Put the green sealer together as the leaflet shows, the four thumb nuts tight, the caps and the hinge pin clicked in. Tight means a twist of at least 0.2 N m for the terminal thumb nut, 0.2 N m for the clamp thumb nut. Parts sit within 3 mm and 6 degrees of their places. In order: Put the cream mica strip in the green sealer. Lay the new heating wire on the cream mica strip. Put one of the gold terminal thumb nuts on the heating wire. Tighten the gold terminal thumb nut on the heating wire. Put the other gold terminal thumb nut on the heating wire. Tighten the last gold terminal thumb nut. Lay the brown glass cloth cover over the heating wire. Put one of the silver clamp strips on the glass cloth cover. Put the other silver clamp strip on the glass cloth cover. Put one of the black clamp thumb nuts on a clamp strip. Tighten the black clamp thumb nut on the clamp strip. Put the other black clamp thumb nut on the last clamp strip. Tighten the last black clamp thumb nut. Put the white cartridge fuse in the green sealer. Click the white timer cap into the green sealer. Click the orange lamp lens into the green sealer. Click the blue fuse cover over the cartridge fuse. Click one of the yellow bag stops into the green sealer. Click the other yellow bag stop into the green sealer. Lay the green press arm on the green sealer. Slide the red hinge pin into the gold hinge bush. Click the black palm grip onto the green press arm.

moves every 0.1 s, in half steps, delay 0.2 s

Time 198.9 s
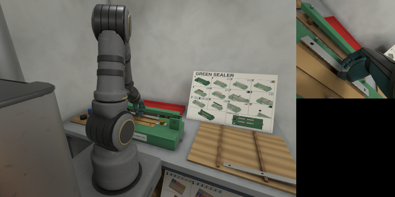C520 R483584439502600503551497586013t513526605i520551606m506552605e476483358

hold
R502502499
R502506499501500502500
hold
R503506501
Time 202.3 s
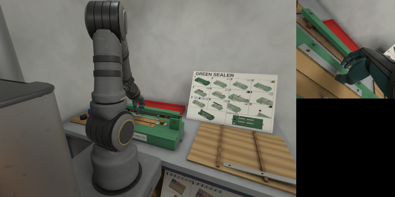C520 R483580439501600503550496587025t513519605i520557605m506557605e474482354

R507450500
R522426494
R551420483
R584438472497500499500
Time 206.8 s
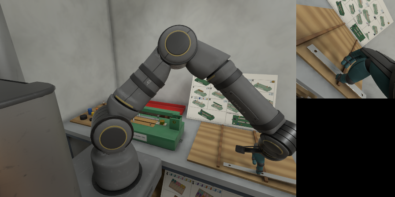C520 R585594350508600500548497588027t513519605i520559605m506559605e515498350

hold
R500502500
hold
R500500500
hold
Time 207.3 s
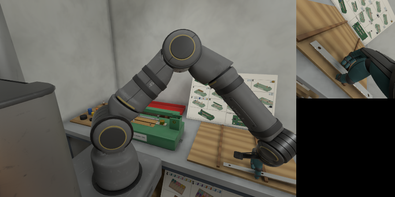C520 R585598350508600500548496588027t513519605i520559605m506559605e518500350

Rt500504500i500498500m500497500
Rt500506500i500496500m500495500
Rm500495500
Rt500505500i500496500m500494500
Rt500505500i500496500m500494500
Rt500501500i500496501m500499500
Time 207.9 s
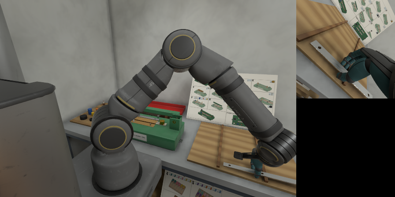C520 R585598350508600500548496588019t513524605i520556605m506555605e518500350

Rt500500499i500496500
Rt500507498i499499499m499496498
Rt501512496i499497498m499493497
Rt501517495i499496498m499491497
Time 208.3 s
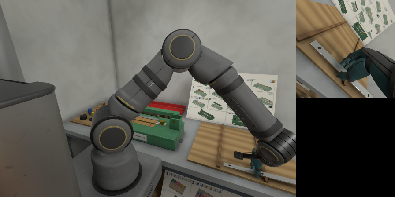C520 R585598350508600500548496588016t513524605i520553606m506553606e518500350

Ri499494498
R501492502t501514496
R501484502
R501476502
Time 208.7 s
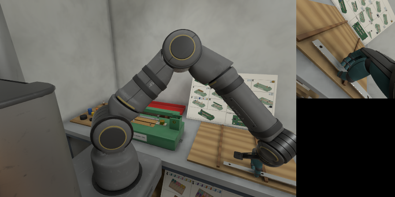C520 R585598350508600500548496588013t513527604i520553605m505552606e518500350

R500476500
R498482501
hold
hold
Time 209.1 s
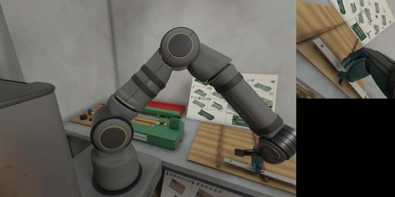C520 R585595350508600500548497588013t513527604i520553605m505552606e516499350

R501498502
hold
hold
R500490500
R500484500
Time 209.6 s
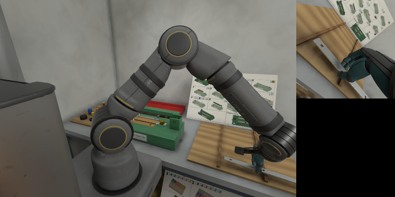C520 R585594350508600500548496588013t513527604i520553605m505552606e516499350

R500484500
hold
hold
hold
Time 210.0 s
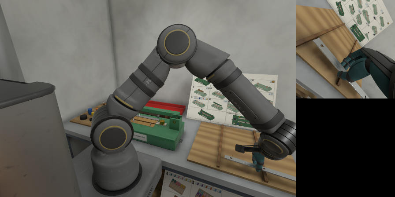C520 R585592350508600500548496588013t513527604i520553605m505552606e515498350

hold
Rt500514495 B498506500
B494517500
R497496502 B490531500
B486542500
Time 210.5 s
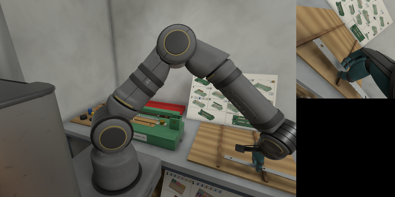C520 R584592350508600500548497588013t513527604i520553605m505552606e514498350

B483551500
B481558499
B479563499
B479565500
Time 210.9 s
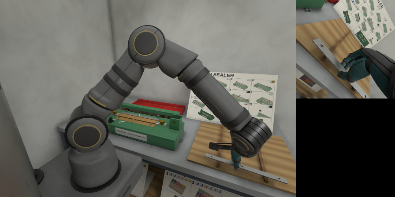C520 R565591353508600500548497588013t513527604i520553605m505552606e497497352

B479564500
Rt500513496m500492496 B480560500
B482553499
B486544499
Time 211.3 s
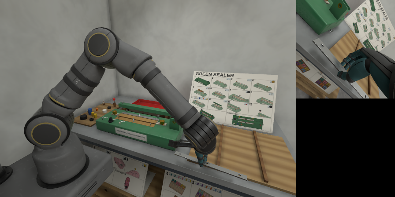C520 R538591356508600500548496588013t513527604i520553605m505552606e471498356

B490533500
B493520500
hold
R504502500
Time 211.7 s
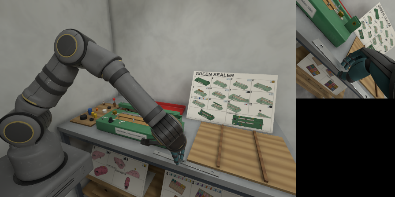C520 R520591359508600500548496588013t513526604i520553605m506552606e451498359

hold
hold
hold
hold
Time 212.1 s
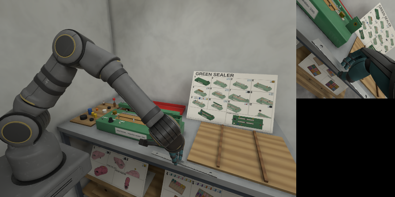C520 R520592359508600500548496588013t513526604i520553605m506552606e449498359

R484484524
R466470549500498500500
R444464581500496500500
R432470600
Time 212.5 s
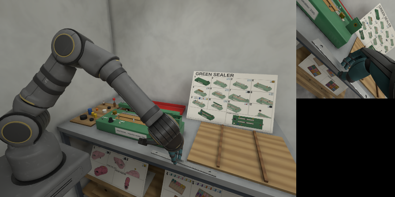C520 R519591360508600500548496588013t513526604i520553605m506552606e449497359

R423478612500494500500
R421482616
R419482617500494500500
R419482617
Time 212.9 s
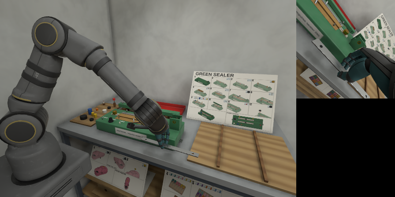C520 R508586376509600500546496589013t513526604i520553605m506552606e438490361

R419480617500494500500
R419482617500494500500
R419482617500494500500
R421482616500494500500
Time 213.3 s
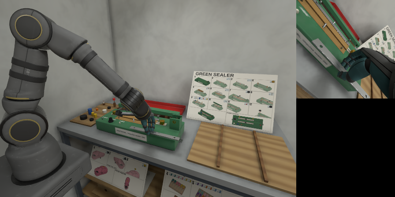C520 R495583396509600500544496590013t513526604i520553605m506552606e426485361

R421482616501494502500
R423482612
R433490597501496502500
R446496577500496500500
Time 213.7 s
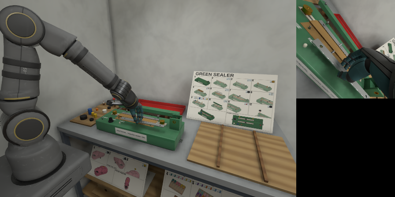C520 R482580415509600500541497591013t513526604i520553605m506552606e419483360

R468500548
hold
R497500507
hold
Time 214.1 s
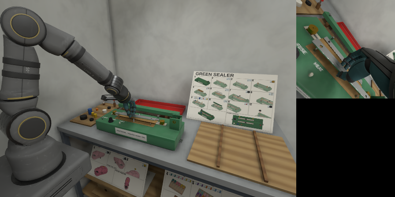C520 R473579427509600500539497592013t513526604i520553605m506552606e417483362

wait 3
R502500499
hold
hold
R502500499
hold
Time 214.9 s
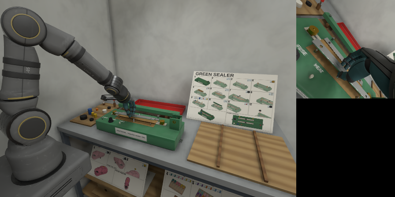C520 R473579427509600500539497592013t513526604i520553605m506552606e417483362

hold
R500502500500504500500
R497504499501508502500
R497506499
R498508501
R501510502
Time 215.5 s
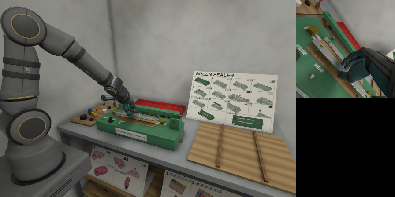C520 R473580427508600500541497591013t513526604i520553605m506552606e417483362

R501512502
R500512500
R500510500
R500510500
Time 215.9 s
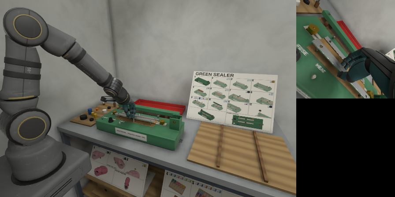C520 R473582427508600500542496591013t513526604i520553605m506552606e417483363

R502510499
R502508499
hold
R501502502
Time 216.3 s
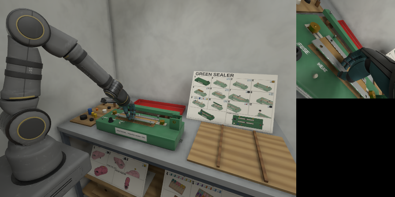C520 R473583427508600500542496591013t513526604i520553605m506552606e418483364

hold
hold
hold
hold
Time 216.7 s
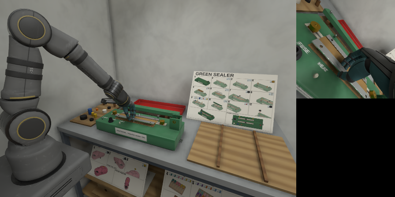C520 R473584427508600500542496591013t513526604i520553605m506552606e419483364

R500502500
R500506500
R500508500
hold
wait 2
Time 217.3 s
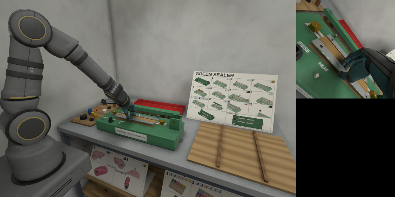C520 R473585427508600500542496591013t513526604i520553605m506552606e419484365

hold
Rt500507498i500497499m500496498
Rt500501500i500500501m500499500
Rt500499500i500501500m500501500
Rt500499500i500502500m500502500
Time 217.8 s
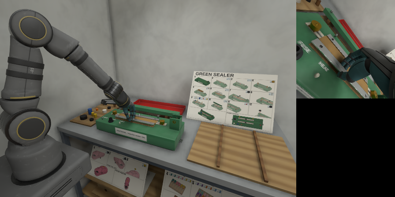C520 R473585427508600500542496591014t512526604i520552605m506552605e419484365

Rt500498500i500503500m500502500
Rt500498500i500503500m500503500
Ri500503500m500503500
Ri500503500m500503500
